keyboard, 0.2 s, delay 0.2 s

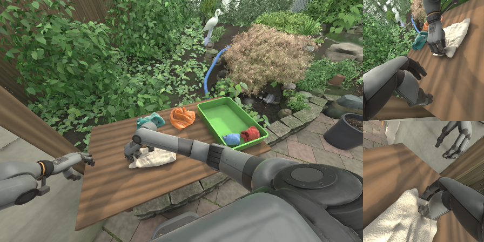R -267 656 319, -5 100 -1, -94 -5 -34, 5, tips 16 38 123, 25 59 124, 6 60 125, -14 58 121. L -443 557 212, 0 100 0, -35 0 -93, 50, tips 17 -13 123, 27 -80 125, 6 -80 125, -16 -80 121. Base. Camera 681, 0 73 68, 100 0 0

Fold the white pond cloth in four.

R> a2 z18 thumb 0 -5 0 index 0 2 0 middle 0 3 0 ring 0 4 0
